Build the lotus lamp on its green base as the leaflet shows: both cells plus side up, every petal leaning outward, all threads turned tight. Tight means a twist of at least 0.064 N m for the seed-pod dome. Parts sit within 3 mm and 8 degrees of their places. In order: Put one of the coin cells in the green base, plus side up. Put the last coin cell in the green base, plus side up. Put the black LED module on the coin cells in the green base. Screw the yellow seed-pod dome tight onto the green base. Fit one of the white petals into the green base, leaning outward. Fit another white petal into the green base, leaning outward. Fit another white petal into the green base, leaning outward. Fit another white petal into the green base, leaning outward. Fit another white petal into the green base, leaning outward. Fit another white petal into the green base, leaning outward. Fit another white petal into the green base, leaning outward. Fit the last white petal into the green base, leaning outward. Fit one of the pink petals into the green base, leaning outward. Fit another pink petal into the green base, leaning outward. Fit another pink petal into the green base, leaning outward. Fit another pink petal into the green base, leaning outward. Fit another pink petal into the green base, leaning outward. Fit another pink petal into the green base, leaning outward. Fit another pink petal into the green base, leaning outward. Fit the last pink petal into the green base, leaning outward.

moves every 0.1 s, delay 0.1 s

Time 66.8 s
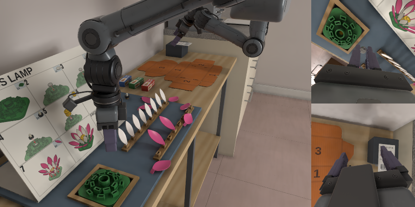C528 R526603641452579539520467592094e621595576 L469613390500600500489500599019e533510383

L497512465
L501512476
L502511488
L501509496
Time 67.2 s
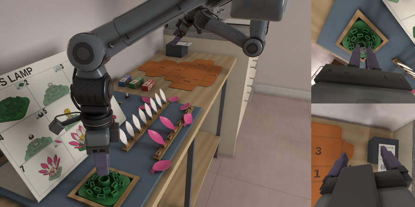C528 R526603641452579539520467592094e621594576 L467618374500600500489500599019e529510385

L500505500
hold
hold
L500500500
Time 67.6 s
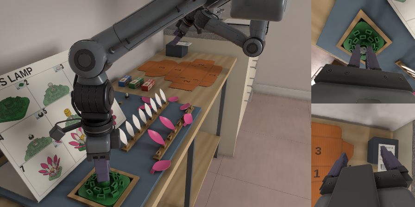C528 R526603641452579539520467592094e621594576 L467620373500600500489500599019e528510385

L500501500
L499502501
L499504501
L499505501
L500504500
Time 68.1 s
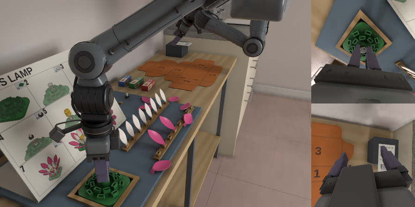C528 R526603641452579539520467592094e621594576 L467622374500600500489500599019e528510385

L500503500
L500502500
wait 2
L500501500500500500510
L500501500500500500507
hold
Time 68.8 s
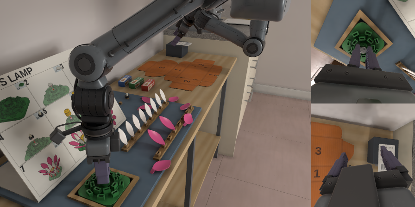C528 R526603641452579539520467592094e621594576 L467623374500600500489500599019e527510386

hold
hold
hold
L500496501
